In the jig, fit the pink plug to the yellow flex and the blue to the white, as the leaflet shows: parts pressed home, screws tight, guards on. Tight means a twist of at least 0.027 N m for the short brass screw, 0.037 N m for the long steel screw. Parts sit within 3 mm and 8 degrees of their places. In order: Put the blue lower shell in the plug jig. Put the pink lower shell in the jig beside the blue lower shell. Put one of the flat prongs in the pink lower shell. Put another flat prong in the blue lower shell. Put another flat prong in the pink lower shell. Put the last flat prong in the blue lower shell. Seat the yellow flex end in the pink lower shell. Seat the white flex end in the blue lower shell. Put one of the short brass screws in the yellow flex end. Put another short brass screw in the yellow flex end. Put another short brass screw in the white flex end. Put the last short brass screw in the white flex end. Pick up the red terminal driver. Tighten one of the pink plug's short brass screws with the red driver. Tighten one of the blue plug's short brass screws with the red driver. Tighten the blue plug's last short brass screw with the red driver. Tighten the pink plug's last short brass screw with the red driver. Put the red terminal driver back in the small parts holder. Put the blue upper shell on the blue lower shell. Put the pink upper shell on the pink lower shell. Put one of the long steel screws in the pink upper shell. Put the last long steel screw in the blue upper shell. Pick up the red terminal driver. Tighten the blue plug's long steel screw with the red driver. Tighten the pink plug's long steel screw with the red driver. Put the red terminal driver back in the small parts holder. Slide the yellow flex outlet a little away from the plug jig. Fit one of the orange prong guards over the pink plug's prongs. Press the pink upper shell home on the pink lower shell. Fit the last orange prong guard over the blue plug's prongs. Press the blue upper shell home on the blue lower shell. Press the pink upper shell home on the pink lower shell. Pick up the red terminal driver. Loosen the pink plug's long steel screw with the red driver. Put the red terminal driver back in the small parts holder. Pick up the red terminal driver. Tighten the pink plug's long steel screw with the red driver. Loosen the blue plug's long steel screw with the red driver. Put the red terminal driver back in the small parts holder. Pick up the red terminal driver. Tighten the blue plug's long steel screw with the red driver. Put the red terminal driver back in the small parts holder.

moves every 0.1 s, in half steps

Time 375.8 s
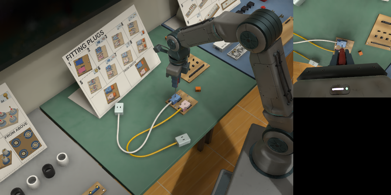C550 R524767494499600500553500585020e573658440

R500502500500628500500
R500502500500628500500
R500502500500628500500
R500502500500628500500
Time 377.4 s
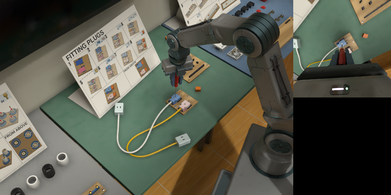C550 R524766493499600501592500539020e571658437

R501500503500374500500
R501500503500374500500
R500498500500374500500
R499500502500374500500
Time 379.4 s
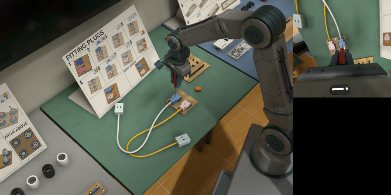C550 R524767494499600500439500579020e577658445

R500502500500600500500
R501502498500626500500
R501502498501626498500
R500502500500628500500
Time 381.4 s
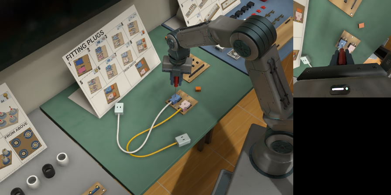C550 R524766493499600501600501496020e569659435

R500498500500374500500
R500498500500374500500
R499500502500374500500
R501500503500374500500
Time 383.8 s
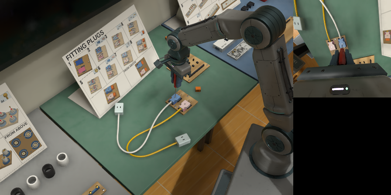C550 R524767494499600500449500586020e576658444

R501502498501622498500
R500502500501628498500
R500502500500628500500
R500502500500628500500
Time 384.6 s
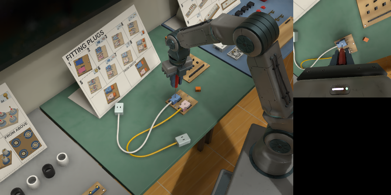C550 R524767493499600501595501532020e570659437

R500502500500626500500
R500502500500626500500
R500502500501628498500
R500502500501618498500
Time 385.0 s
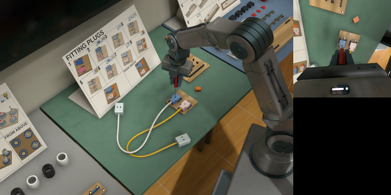C550 R524767493499600501590501456020e565660433

R500498500
R500494500500506500500
R502492501500442500500
R502494501500400500500
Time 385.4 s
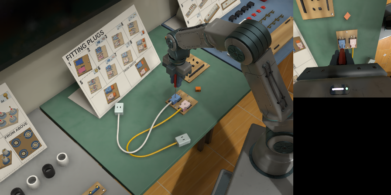C550 R524767493500600501571501429020e565660432

R500498500500378500500
R500500500500374500500
R502500501500374500500
R502498501500374500500
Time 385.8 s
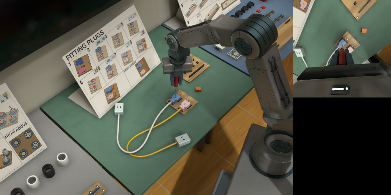C550 R524767493499600501598500518020e569659436

R500498500500374500500
R499500502500374500500
R499500502500374500500
R499500502500374500500
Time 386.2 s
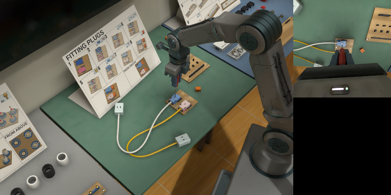C550 R524766494499600501547500588020e573658439

R500500500500374500500
R500500500500374500500
R499500502500374500500
R499502502500382500500
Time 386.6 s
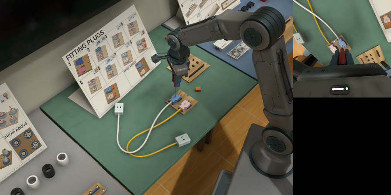C550 R524766494499600500471500596020e576658443

R500504500500424500500
R501504498500470500500
R501504496
R503502497
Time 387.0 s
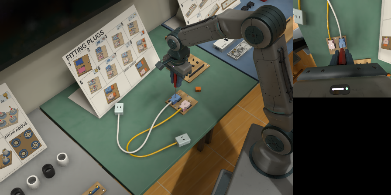C550 R524767494499600500432500574020e577658445

R502502501500500500500
R499502502
R499502502499510497500
R500502500500518500500
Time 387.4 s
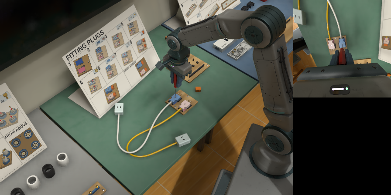C550 R524767494500600500434500575020e577658445

R501502498500514500500
hold
hold
R500502500500500500500
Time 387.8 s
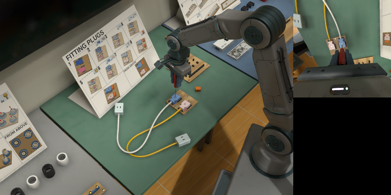C550 R524767494500600500439500579020e577658444

hold
R500502500500508500500
R500502500500550500500
R500502500500596500500
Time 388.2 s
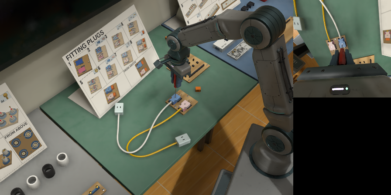C550 R524767494500600500449500586020e576658444

R500502500500622500500
R500502500500626500500
R500502500500628500500e478502476
R500502500500628500500
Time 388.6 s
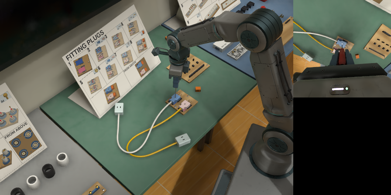C550 R524767494499600500533500594020e573659440

R498502499500628500500
R498502499500628500500
R500502500500628500500
R500502500500628500500
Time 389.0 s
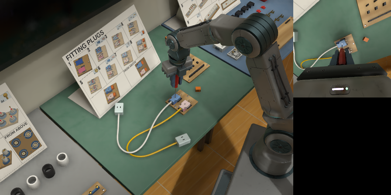C550 R524767493499600500594500533020e569659436

R500502500500628500500
R500502500501628498500
R500502500501628498500
R500502500500618500500
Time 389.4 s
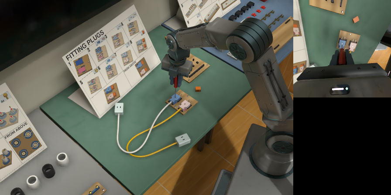C550 R524767493499600501590501456020e565660432

R500498500500568500500
R500494500501506498500
R502492501501442498500
R502494501500400500500
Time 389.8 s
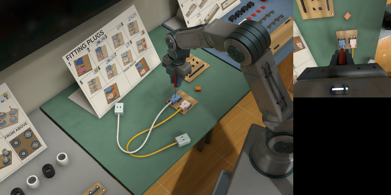C550 R524767493500600501577501436020e564660431

R502498501499378502500
R500500500500374500500
R500500500500374500500
R500498500500376500500
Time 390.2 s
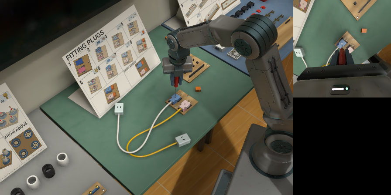C550 R524767493499600501598500518020e569659435

R501498503500374500500
R501500503500374500500
R499500502500374500500
R500500500500374500500
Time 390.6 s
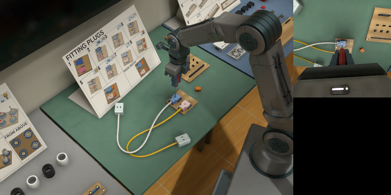C550 R524766494499600501557500582020e573658439

R500500500500374500500
R499500502500374500500
R499500502500374500500
R500502500500382500500
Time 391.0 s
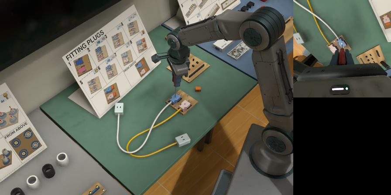C550 R524767494499600500461500592020e576658443

R498504499500424500500
R500504500500468500500
R501504496
R504502495
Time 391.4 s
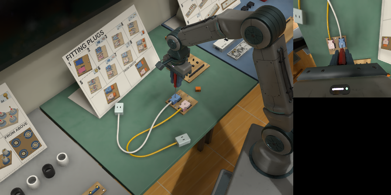C550 R524767494499600500432499573020e577658444

R501502498
R499502502500502500500
R499504502498510499500
R500502500500518500500
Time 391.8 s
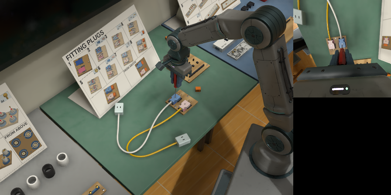C550 R524768494499600500433499574020e577658444

R500502500500514500500
hold
hold
R500502500500550500500
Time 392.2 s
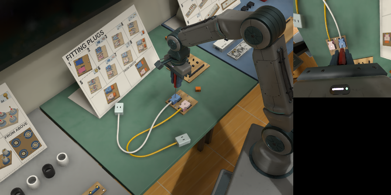C550 R524768494499600500438499579020e577658444

R500502500500600500500
R501502498500626500500e478500478
R500502500500628500500
R500502500501628498500
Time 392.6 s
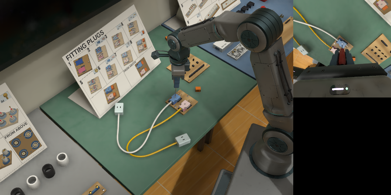C550 R524768494499600501512500599020e573658440

R500502500500626500500
R500502500500626500500
R500502500500628500500
R498502499500628500500
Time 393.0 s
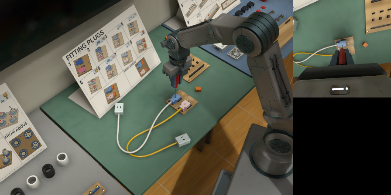C550 R524767493499600501585500553020e570659437

R500502500500626500500
R500502500500626500500
R500502500500626500500
R500502500500628500500
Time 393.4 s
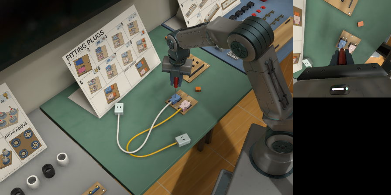C550 R524767493499600501594501467020e566660433

R500502500500618500500
R500498500
R500494500501506498500
R500492500500442500500
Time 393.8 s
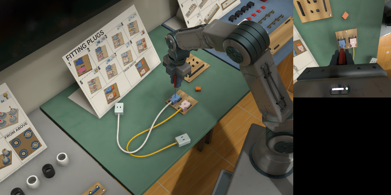C550 R524767493500600501566501425020e563660431

R500494500500400500500
R502498501500378500500
R502500501500374500500
R502500501498374499500
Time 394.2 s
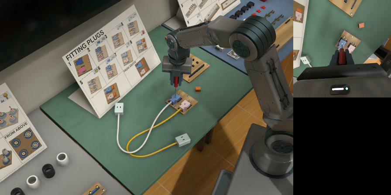C550 R524767493499600501600501496020e568659434

R502500501500374500500
R499498502500374500500
R499498502500374500500
R499500502500374500500
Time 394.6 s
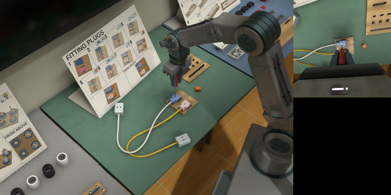C550 R524766494499600501566500575020e572658438

R500500500500374500500
R500500500500374500500
R499500502500374500500e509502511
R499502502500374500500
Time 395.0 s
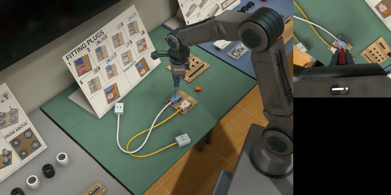C550 R524767494499600500493500600020e575658442

R498502499500382500500
R500504500500424500500
R500504500500468500500
R503504497
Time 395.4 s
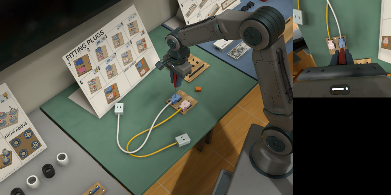C550 R524767494500600500432500573020e576659444

R504502495
R501502498
R497502501500502500500
R499504502498510499500
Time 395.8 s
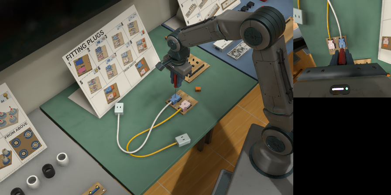C550 R524768494499600500432499573020e576658443

R500502500500518500500
R500502500500514500500
hold
hold
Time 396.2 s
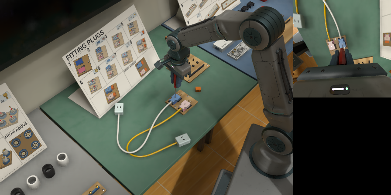C550 R524768494500600500438500579020e576659443

R502502501500550500500
R500502500500600500500
R500502500500626500500
R500502500500628500500
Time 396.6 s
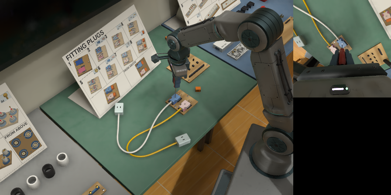C550 R524768494499600500489500599020e574659441

R500502500500628500500
R500502500500628500500
R500502500500626500500
R500502500500628500500
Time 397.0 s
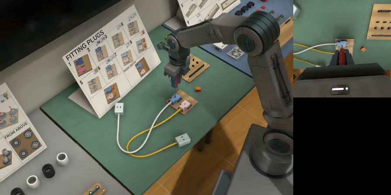C550 R524768494499600501571500570020e571659438

R500502500500628500500
R500502500500628500500
R500502500500626500500
R500502500500626500500
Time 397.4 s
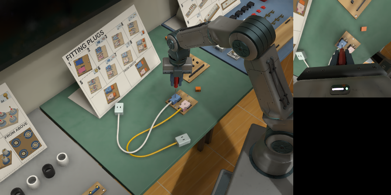C550 R524768493499600501599501488020e567660434

R500502500500628500500e468510475
R500502500500618500500
R498498499501568498500
R500494500500506500500
